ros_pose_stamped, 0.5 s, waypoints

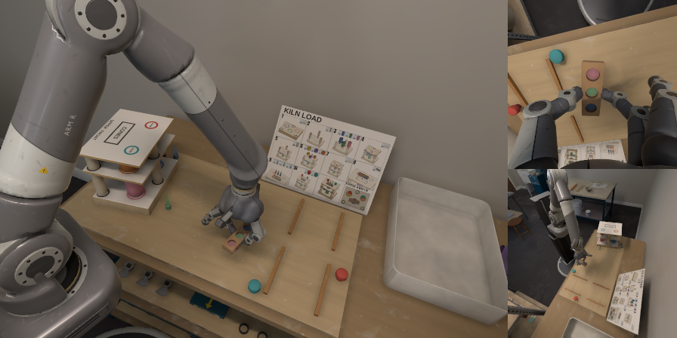R 479 -119 971, 1 0 -100, -7 100 0, 29, tips 0 -28 175, 30 103 173, 0 24 177, -30 108 171. Base. Camera 56 -460 1711, 59 44 -67, 66 -75 8
pose: {position: {x: 0.4792, y: -0.1186, z: 0.9706}, orientation: {x: -0.035, y: 0.999, z: 0.002, w: 0.003}}
gripper: {position: 0.0293}
thumb: {thumb_x: 0.0000, thumb_y: -0.0284, thumb_z: 0.1750}
index: {index_x: 0.0303, index_y: 0.1030, index_z: 0.1726}
middle: {middle_x: 0.0000, middle_y: 0.0242, middle_z: 0.1769}
ring: {ring_x: -0.0303, ring_y: 0.1077, ring_z: 0.1705}
base: {forward: 0.0000, left: 0.0000, turn_left: 0.000}

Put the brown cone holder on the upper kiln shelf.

pose: {position: {x: 0.4729, y: -0.0117, z: 1.0545}, orientation: {x: 0.246, y: 0.969, z: 0.001, w: -0.001}}
gripper: {position: 0.0144}
thumb: {thumb_x: 0.0000, thumb_y: -0.0060, thumb_z: 0.1664}
index: {index_x: 0.0303, index_y: 0.0941, index_z: 0.1759}
middle: {middle_x: 0.0000, middle_y: -0.0083, middle_z: 0.1627}
ring: {ring_x: -0.0303, ring_y: 0.1084, ring_z: 0.1702}
base: {forward: -0.0001, left: 0.0000, turn_left: 0.000}
